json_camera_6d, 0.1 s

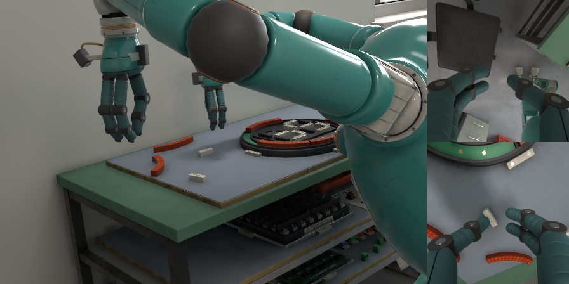R 4 -51 1494, 10 97 21, 23 18 -96, 21, tips 0 -20 145, 12 19 146, -12 19 147. L -133 -21 933, 7 97 23, 35 -24 91, 24, tips 0 21 145, 12 -20 146, -12 -20 146. Base. Camera 463, -9 -96 -27
{"right": {"position": [0.004, -0.051, 1.494], "rotation": [0.967, -0.145, 0.207, 0.232, 0.184, -0.955], "gripper": 0.021, "thumb": [0.000, -0.020, 0.145], "index": [0.012, 0.019, 0.146], "middle": [-0.012, 0.019, 0.147]}, "left": {"position": [-0.133, -0.021, 0.933], "rotation": [-0.934, -0.021, 0.357, 0.351, -0.238, 0.906], "gripper": 0.024, "thumb": [0.000, 0.021, 0.145], "index": [0.012, -0.020, 0.146], "middle": [-0.012, -0.020, 0.146]}, "base": [0.000, 0.000, 0.000]}

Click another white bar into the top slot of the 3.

{"right": {"position": [-0.009, -0.039, 1.503], "rotation": [0.916, -0.176, 0.362, 0.388, 0.153, -0.909], "gripper": 0.021, "thumb": [0.000, -0.020, 0.145], "index": [0.012, 0.019, 0.146], "middle": [-0.012, 0.019, 0.146]}, "left": {"position": [-0.133, -0.021, 0.933], "rotation": [-0.934, -0.021, 0.357, 0.351, -0.238, 0.905], "gripper": 0.023, "thumb": [0.000, 0.021, 0.145], "index": [0.012, -0.020, 0.146], "middle": [-0.012, -0.020, 0.146]}, "base": [0.000, 0.000, 0.000]}
